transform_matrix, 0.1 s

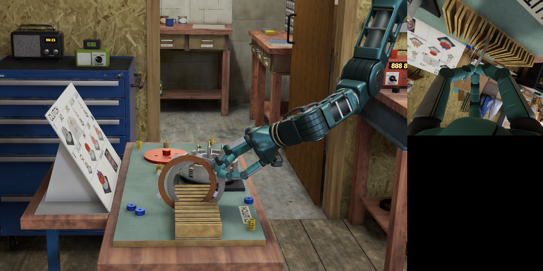R 554 300 128, 83 6 -55, -7 100 1, 0, tips 0 -8 152, 6 4 151, -8 5 151. Base. Camera 582 1654 597, 1 -96 -27, -100 -2 2
matrix: -0.551 -0.069 0.831 0.554 -0.034 0.998 0.061 0.300 -0.834 0.005 -0.552 0.128; gripper: 0.000; thumb: 0.000 -0.008 0.152; index: 0.006 0.004 0.151; middle: -0.008 0.005 0.151
base: 0.000 0.000 0.000

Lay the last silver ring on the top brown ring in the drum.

matrix: -0.551 -0.064 0.832 0.555 -0.031 0.998 0.055 0.298 -0.834 0.005 -0.552 0.130; gripper: 0.036; thumb: 0.000 0.020 0.130; index: -0.026 -0.014 0.121; middle: 0.026 -0.015 0.119
